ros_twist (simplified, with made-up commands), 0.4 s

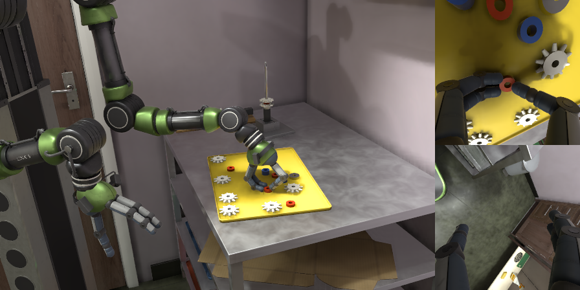R 304 -239 904, 57 -5 -82, 82 -7 57, 126, tips 0 -75 146, 12 74 147, -12 74 147. L 549 168 805, 14 -5 -99, 94 -30 15, 13, tips 0 15 127, 12 -15 129, -12 -16 130. Base. Camera 699 -939 1435, -24 89 -39, 97 22 -7

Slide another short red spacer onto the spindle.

right_twist: {linear: {x: 0.000, y: 0.000, z: 0.000}, angular: {x: 0.00, y: 0.00, z: 0.00}}
right_gripper: {position: 0.126}
right_thumb: {thumb_x: 0.000, thumb_y: 0.000, thumb_z: 0.000}
right_index: {index_x: 0.000, index_y: 0.000, index_z: 0.000}
right_middle: {middle_x: 0.000, middle_y: 0.000, middle_z: 0.000}
left_twist: {linear: {x: 0.000, y: 0.002, z: 0.009}, angular: {x: 0.00, y: 0.00, z: 0.00}}
left_gripper: {position: 0.000}
left_thumb: {thumb_x: 0.000, thumb_y: -0.005, thumb_z: 0.000}
left_index: {index_x: 0.000, index_y: 0.003, index_z: -0.002}
left_middle: {middle_x: 0.000, middle_y: 0.002, middle_z: 0.000}
cmd_vel: {linear: {x: 0.000, y: 0.000}, angular: {z: 0.000}}
